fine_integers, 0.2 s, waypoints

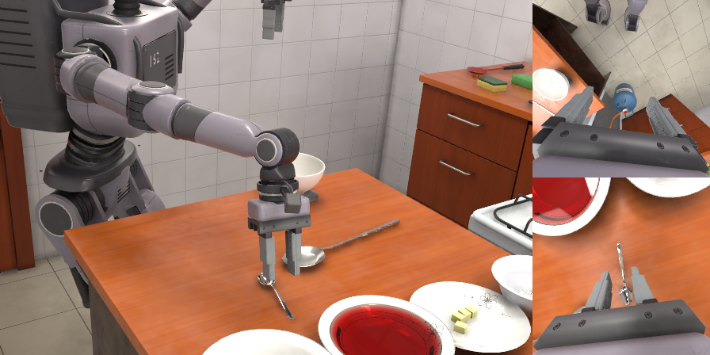R 588 -584 62, 15 -22 -96, -79 -61 2, 36. L 403 120 322, 0 0 -100, 0 100 0, 94. Camera 747 -1525 650, -19 90 -40, 97 22 5
58806,-58388,6198,26811,-13213,3457,3572,40329,11993,32206,-24,31412,-15,9400

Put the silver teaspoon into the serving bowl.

58730,-58388,3755,26680,-13471,3492,3572,40362,11985,32195,-26,31416,-13,9400
